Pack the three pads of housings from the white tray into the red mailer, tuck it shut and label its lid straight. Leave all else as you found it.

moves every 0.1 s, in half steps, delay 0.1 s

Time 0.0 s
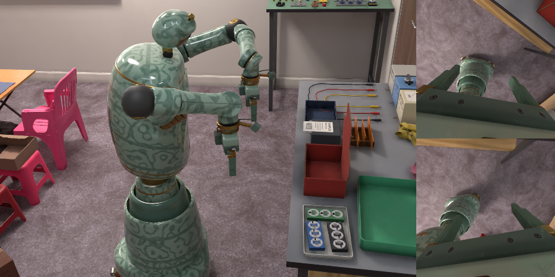C532 R503720559500600500508500400110e444641524 L526722645500600500509500400110e518663716

hold
R498494501 L498492501e494480500
R498478501e497482497 L498478501e481444495
R496460500499500498500e494468496 L497460499499500498500e470416491
R496448500e494458496 L497446499e468412490
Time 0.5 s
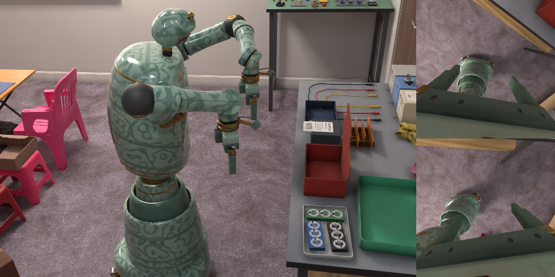C532 R503715559500600500508500400110e443638524 L526717645501600500509500400110e514653715

R497450499e498458494 L498448501e471424493
R502454499e502460495 L501454502e477438492
R502460499e504462494 L503460501e480446493
R500464500e508462492 L500466500e484450492
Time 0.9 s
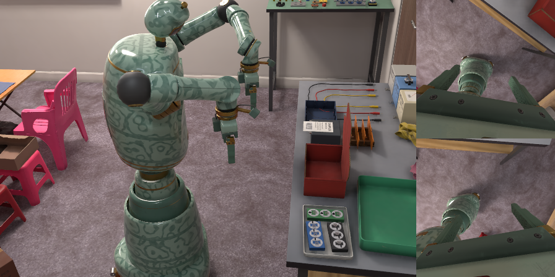C532 R503705559500600500508500400110e443629523 L526707645501600500509499400110e509639713

R501478502e512470493 L500480500e488462492
R501494502501500502500
hold
hold
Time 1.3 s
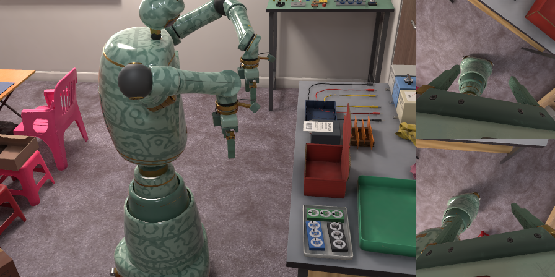C532 R503703559499600500508500400110e445626522 L526705645500600500509500400110e508634712

R500496500
L498496501
B501500498
B505500493
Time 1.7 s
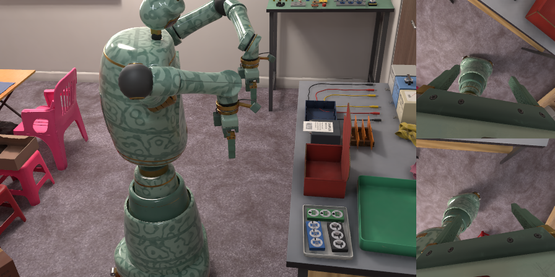C532 R503703559499600500508500400110e445626522 L526705644501600499509499400110e508634712

B510499486
B515499478
B520499471
B524499466
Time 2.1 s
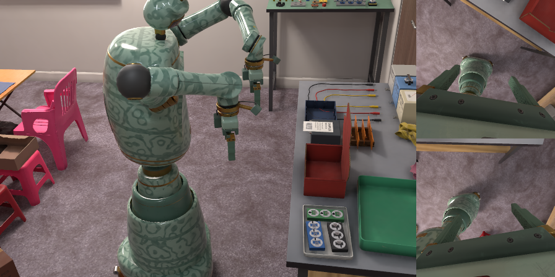C532 R504703554500600500502500400110e443626521 L532705639501600499503499400110e517634707

B526498463
B527498461
B527498461
B526498462
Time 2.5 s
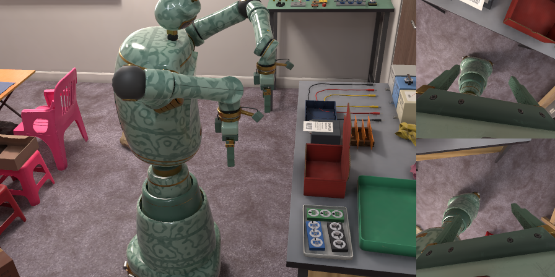C532 R504703546500600500491500400110e440626519 L542705626501600499492499400110e535634697

B523498466
B520498471
B516499477
B511500484
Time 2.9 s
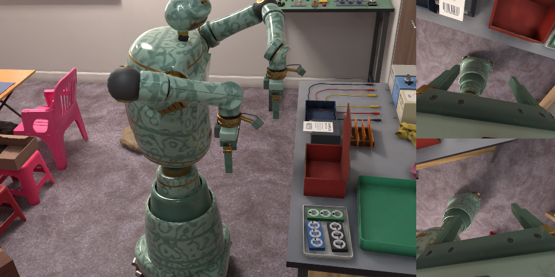C532 R504703539500600501482501402110e438626518 L548705616500600499483500401110e547634686

B505500492
L497498503
hold
hold
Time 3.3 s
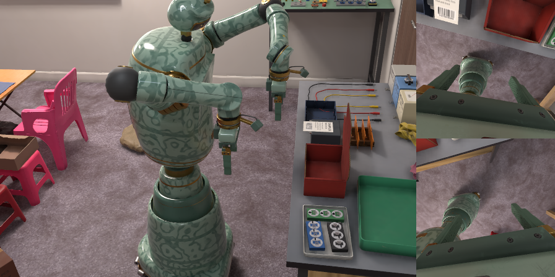C532 R504703538500600501481500402110e437626518 L549705615501600499481499402110e549634685

hold
hold
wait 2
R501500502
R505500507505504496500
